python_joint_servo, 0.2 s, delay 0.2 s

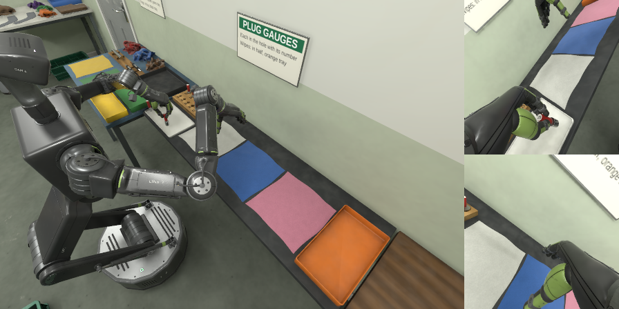R joints 70 40 -46 102 -130 97 -138, 555 -213 178, 0 0 -100, 100 0 0, 96, tips 15 -12 123, 21 106 124, 4 106 125, -13 107 122, -28 104 102. L joints 64 43 -55 132 56 -91 48, 406 100 121, 0 0 -100, -89 46 0, 5, tips 16 -35 124, 23 -53 125, 6 -57 126, -10 -41 57, -22 -41 52. Torso joints 338. Base. Camera 123 -766 794, 41 51 -75, 77 -64 -1
right.servo_j([1.214, 0.704, -0.802, 1.778, -2.261, 1.686, -2.403])
right.gripper.move(0.096)
right.move_thumb(0.015, -0.012, 0.123)
right.move_index(0.021, 0.106, 0.124)
right.move_middle(0.004, 0.106, 0.125)
right.move_ring(-0.013, 0.107, 0.122)
right.move_little(-0.028, 0.104, 0.102)
left.servo_j([1.112, 0.753, -0.968, 2.308, 0.981, -1.581, 0.842])
left.gripper.move(0.005)
left.move_thumb(0.016, -0.035, 0.124)
left.move_index(0.023, -0.053, 0.125)
left.move_middle(0.006, -0.057, 0.126)
left.move_ring(-0.010, -0.041, 0.057)
left.move_little(-0.022, -0.041, 0.052)
torso.move(0.338)
base.move(0.000, 0.000, 0.000)

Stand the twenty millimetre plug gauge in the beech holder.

left.servo_j([1.212, 0.743, -0.897, 2.169, 1.108, -1.604, 0.728])
left.gripper.move(0.000)
left.move_thumb(0.016, -0.051, 0.119)
left.move_index(0.022, -0.048, 0.123)
left.move_middle(0.005, -0.047, 0.121)
left.move_ring(-0.010, -0.043, 0.056)
left.move_little(-0.021, -0.041, 0.052)
